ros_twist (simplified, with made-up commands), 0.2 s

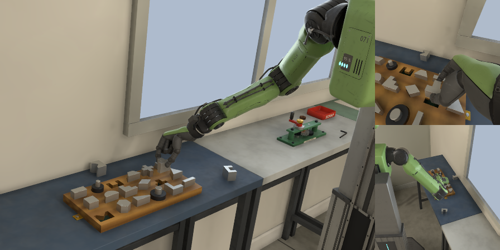R 380 -446 99, 41 19 -89, 33 -94 -5, 15, tips 15 27 124, 15 69 125, 7 44 63, -10 42 56. Camera 986 806 786, -44 -82 -37, -89 43 12

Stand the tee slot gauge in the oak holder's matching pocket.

twist: {linear: {x: 0.009, y: 0.009, z: -0.082}, angular: {x: 0.09, y: 0.04, z: -0.05}}
gripper: {position: 0.001}
thumb: {thumb_x: 0.000, thumb_y: 0.000, thumb_z: 0.000}
index: {index_x: 0.000, index_y: 0.000, index_z: 0.000}
middle: {middle_x: 0.000, middle_y: 0.000, middle_z: 0.000}
ring: {ring_x: 0.000, ring_y: 0.000, ring_z: 0.000}
